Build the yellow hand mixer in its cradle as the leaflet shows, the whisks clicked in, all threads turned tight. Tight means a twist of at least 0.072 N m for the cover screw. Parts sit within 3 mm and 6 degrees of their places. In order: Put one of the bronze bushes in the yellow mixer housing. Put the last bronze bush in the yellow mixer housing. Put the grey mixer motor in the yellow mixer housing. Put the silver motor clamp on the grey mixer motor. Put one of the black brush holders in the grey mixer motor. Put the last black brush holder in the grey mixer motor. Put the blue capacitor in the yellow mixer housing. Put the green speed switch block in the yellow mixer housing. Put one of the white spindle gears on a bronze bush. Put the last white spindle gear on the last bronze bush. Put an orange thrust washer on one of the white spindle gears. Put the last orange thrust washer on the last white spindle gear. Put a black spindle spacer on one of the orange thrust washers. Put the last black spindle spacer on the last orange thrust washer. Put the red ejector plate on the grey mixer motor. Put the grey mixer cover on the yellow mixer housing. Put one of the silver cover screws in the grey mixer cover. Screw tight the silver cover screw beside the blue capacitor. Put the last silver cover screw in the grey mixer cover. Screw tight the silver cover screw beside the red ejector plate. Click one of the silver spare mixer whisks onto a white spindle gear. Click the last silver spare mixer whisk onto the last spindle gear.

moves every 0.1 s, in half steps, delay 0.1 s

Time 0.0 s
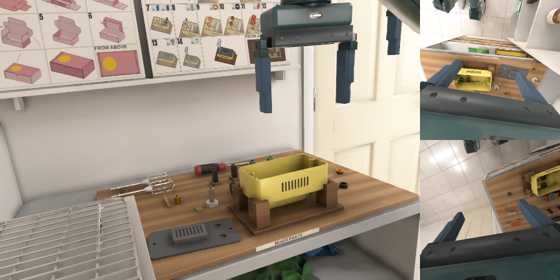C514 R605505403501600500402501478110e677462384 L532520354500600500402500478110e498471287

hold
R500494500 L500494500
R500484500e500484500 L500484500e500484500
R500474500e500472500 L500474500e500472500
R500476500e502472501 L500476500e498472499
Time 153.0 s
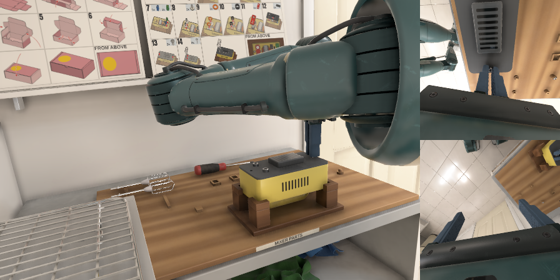C514 R621500406501600500401501517110e680457361 L553554403500600501493499600007e483513376

L500500500500550500500
L498500499500596500500
L498500499500614500500e500496500
L498500499500618500500
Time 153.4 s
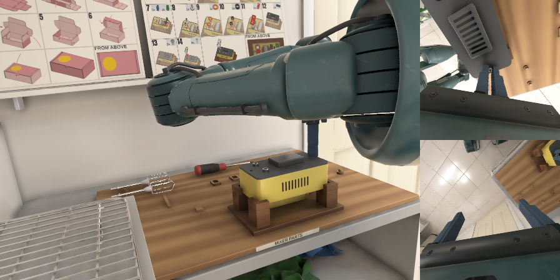C514 R621500406501600500401501517110e680457361 L553554403500600501540500592007e483514376

L498500499500620500500
L498500499500620500500
L497500501500618500500
L497500501500618500500e499498497
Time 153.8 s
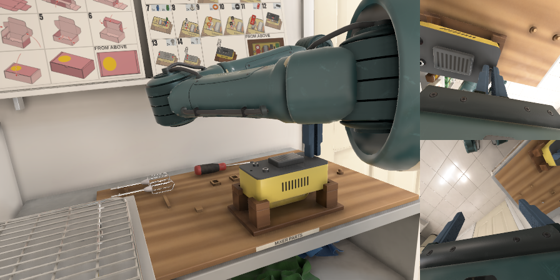C514 R621500406501600500401501517110e679458361 L552554403500600500596500527007e483514376

L499500502500620500500
L499500502502620501500
L499500502500620500500
L499500502500620500500
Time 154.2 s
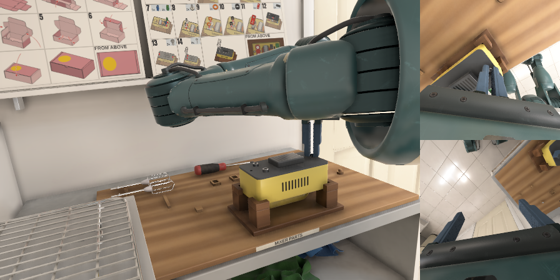C514 R621500406501600500401501517110e680457361 L552554403499600501581501442007e483514376

L499500502500620500500e496496498
L501500503501620498500
L501500503501620498500
L501500503500620500500
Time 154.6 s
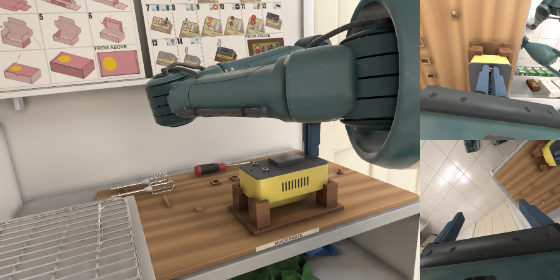C514 R621500406501600500401501517110e679458361 L552554403500600501505501400007e483514376

L502500501500620500500
L502500501500620500500
L502500501500620500500e498496499
L502500501500620500500
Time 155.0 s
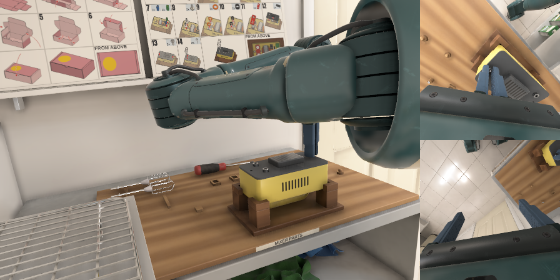C514 R621500406501600500401501517110e679458361 L552554404500600501425500434007e483515376

L502500501500618500500
L503500499498620499500
L503500499500620500500
L501500498500620500500
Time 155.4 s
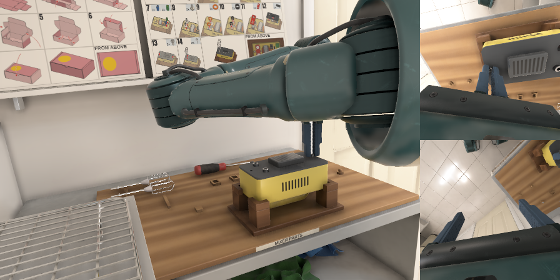C514 R621500406501600500401501517110e680457361 L552554404500600500401500517007e483514376

L501500498500620500500
L501500498500612500500e498496499
L500500500500570500500
L500500500500526500500
